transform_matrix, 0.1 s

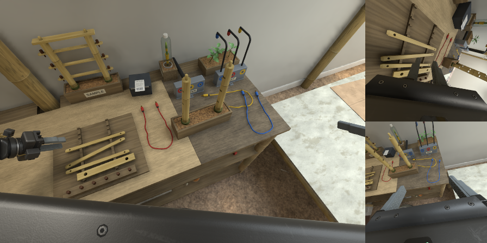R 425 -451 398, 69 37 -61, 48 -88 0, 110. L 386 516 160, 50 -50 -70, 41 -58 70, 29. Base. Head 5 57. Camera 120 6 795, 54 4 -84, 8 -100 0
right matrix: 0.540 0.476 0.694 0.425 0.293 -0.880 0.374 -0.451 0.789 0.001 -0.615 0.398; gripper: 0.110
left matrix: 0.762 0.408 0.504 0.386 0.642 -0.582 -0.500 0.516 0.089 0.704 -0.705 0.160; gripper: 0.029
base: 0.000 0.000 0.000
head: 0.081 0.999

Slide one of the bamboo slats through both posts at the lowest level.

right matrix: 0.540 0.476 0.694 0.424 0.293 -0.880 0.375 -0.452 0.789 0.001 -0.614 0.398
left matrix: 0.761 0.409 0.504 0.386 0.643 -0.581 -0.499 0.515 0.088 0.704 -0.705 0.160
base: 0.000 0.000 0.042
